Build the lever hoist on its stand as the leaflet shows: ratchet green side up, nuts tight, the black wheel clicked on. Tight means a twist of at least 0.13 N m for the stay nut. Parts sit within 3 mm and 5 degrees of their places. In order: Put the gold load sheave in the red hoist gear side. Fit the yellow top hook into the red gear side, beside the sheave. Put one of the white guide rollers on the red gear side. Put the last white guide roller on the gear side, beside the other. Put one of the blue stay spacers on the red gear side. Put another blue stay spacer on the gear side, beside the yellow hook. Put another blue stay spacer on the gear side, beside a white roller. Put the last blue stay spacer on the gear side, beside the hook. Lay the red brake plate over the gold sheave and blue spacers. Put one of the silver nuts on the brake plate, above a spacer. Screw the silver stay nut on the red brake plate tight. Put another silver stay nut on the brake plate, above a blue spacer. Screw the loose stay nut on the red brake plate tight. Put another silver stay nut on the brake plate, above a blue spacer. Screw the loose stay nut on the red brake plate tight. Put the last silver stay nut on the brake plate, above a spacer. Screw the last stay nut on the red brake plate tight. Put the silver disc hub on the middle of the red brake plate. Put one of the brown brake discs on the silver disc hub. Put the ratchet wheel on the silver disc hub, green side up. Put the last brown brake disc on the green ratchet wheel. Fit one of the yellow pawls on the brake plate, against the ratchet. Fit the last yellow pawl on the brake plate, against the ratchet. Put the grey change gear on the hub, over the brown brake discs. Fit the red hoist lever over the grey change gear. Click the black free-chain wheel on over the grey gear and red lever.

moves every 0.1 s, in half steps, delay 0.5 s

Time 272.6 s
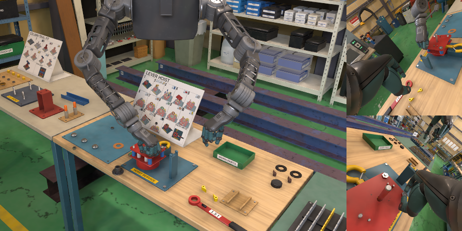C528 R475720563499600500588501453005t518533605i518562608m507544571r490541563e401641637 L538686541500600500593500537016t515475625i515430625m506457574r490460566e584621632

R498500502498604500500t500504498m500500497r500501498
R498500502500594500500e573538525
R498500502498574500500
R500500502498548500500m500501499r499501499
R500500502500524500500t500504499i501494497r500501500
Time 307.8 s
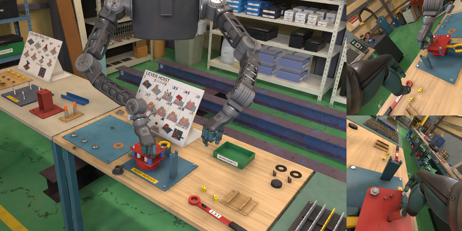C528 R474720564500600500541499409004t518535606i519563608m506545562r489543556e400648646 L539686541500600500593500537016t515475625i515430625m506457574r490460566e584620632

R498502500
hold
hold
R498502502502512500500
R498502502502524500500
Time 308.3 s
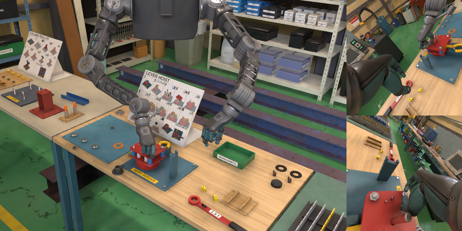C528 R475720564500600499527499404004t516535606i519563608m506545562r489543556e402650648 L539686541500600500593500537016t515475625i515430625m506457574r490460566e584620632

R500502502500520500500
hold
hold
hold
R498502502500514500500
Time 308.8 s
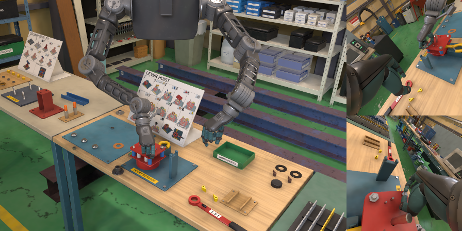C528 R475720564500600500523500403004t517535606i519563608m506545562r489543556e403650648 L538686541500600500593500537016t515475625i515430625m506457574r490460566e584620632

R498500502500524500500
R498500502500522500500
hold
Rt506516491
R498502500
hold
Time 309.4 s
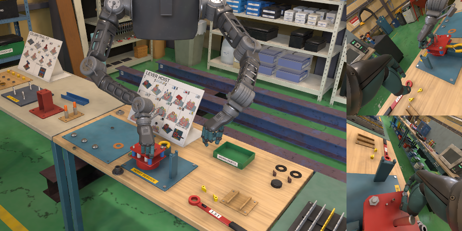C528 R475720564500600500514500401004t517535606i520563608m506545562r489543556e405652649 L538686541500600500593500537016t515475625i515430625m506457574r490460566e584620632

hold
R498500500502492500500t503508496i500491496
R498500500502484500500t499500500i500499500
R498500500500486500500t500498500i500502500
Rt499495502i500505500
Rt500495501
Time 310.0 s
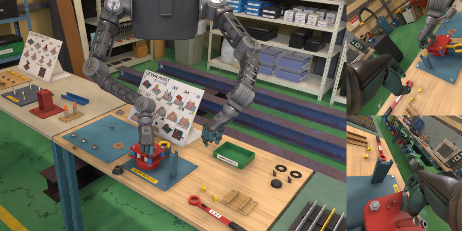C528 R475720564500600499506499400004t516535606i520563608m506545562r489543556e407653650 L538686541500600500593500537016t515475625i515430625m506457574r490460566e584620632

Ri500502500m500500501r500500501
Rm500500502r500499502
Rt501499499i499499499m500499505r500498504
Rm500499505r500499505
R502500502t501499500i499500500m500499504r500499504
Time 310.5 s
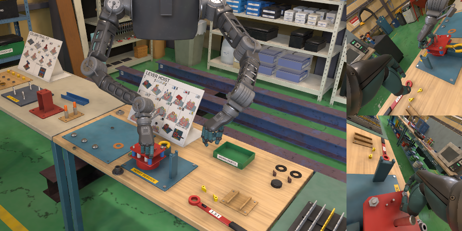C528 R474720564500600500513500401007t516533606i519565608m506545562r489543556e405652649 L538686541500600500593500537016t515475625i515430625m506457574r490460566e584621632

hold
R502500502m500500501
hold
hold
R500474500t500496500i499502500m500500502r501500502e489490491
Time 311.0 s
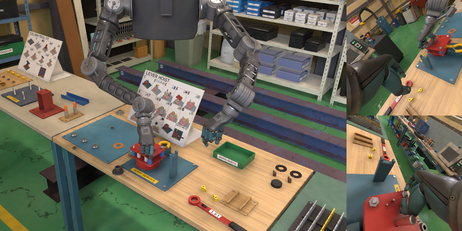C528 R474720564500600500513500401011t516529606i519567608m506544567r489541560e405652649 L538686541500600500593500537016t515475625i515430625m506457574r490460566e584620632

R500446502t500495500m500500504r501500503
R498416502m500500504
R493410511t501499500r500500502
R476430540
R457466576502502502500t500501500m500500501
R445498602e421494560
